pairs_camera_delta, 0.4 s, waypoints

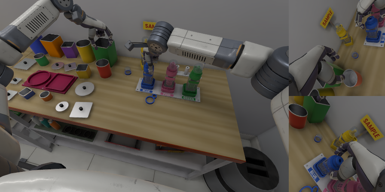R 20 -141 626, 1 62 78, -18 -77 61, 57, tips 15 11 124, 24 83 125, 6 83 125, -10 40 66, -22 39 59. L -203 -250 633, 0 61 79, -80 47 -37, 54, tips 15 -12 124, 24 -81 126, 6 -82 125, -10 -40 66, -22 -39 59. Base. Camera 536, 0 -62 -78

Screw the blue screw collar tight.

R: position x=+0 y=-1 z=+0 rotation rx=+0.0 ry=-25.6 rz=-31.9 grip=-1 thumb thumb_x=+0 thumb_y=+0 thumb_z=+0 index index_x=+0 index_y=+0 index_z=+0 middle middle_x=+0 middle_y=+0 middle_z=+0 ring ring_x=+0 ring_y=+0 ring_z=+0 little little_x=+0 little_y=+0 little_z=+1 | L: position x=+0 y=+0 z=+0 grip=+1 thumb thumb_x=+0 thumb_y=+0 thumb_z=+0 index index_x=+0 index_y=-1 index_z=+0 middle middle_x=+0 middle_y=+0 middle_z=+0 ring ring_x=+0 ring_y=+0 ring_z=-1 little little_x=+0 little_y=+0 little_z=+0
